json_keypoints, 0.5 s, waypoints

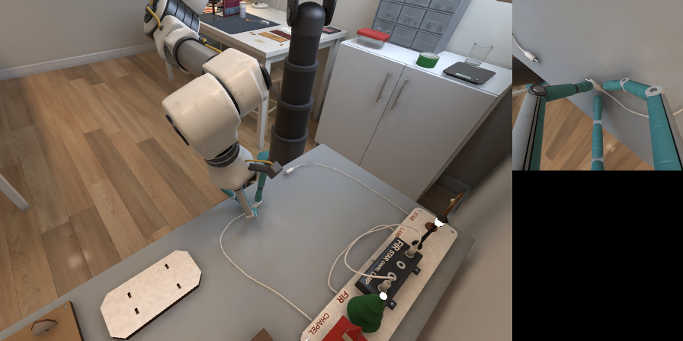R 507 -268 24, -19 31 -93, 48 -80 -36, 18, tips 0 -15 199, 14 8 199, -13 7 200. Base. Camera 853 -349 473, -70 17 -70, 19 98 5
{"arm": {"points": [529.2, -305.1, 135.6, 497.6, -252.8, 30.6, 515.7, -283.1, 16.8], "thumb": [0.0, -15.2, 199.3], "index": [14.0, 8.1, 199.1], "middle": [-12.8, 7.5, 199.5]}, "base": [0.0, 0.0, 0.000]}

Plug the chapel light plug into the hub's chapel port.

{"arm": {"points": [528.3, -303.1, 125.7, 496.5, -250.4, 20.8, 515.1, -281.5, 6.8], "thumb": [0.0, -16.0, 199.6], "index": [13.7, 7.9, 199.1], "middle": [-14.0, 7.8, 199.9]}, "base": [0.0, -0.2, 0.000]}
